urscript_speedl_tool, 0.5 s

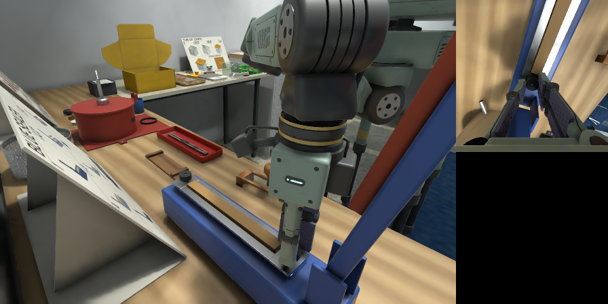R 83 252 233, 0 100 0, 48 0 88, 23. Base. Camera 1161, 0 46 89, 100 0 0

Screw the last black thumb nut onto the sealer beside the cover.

speedl(in_tool([0.002, 0.000, 0.000, 0.01, -0.01, 0.49]), a=5)
rq_move(175)
set_base([0.000, 0.000, 0.000])
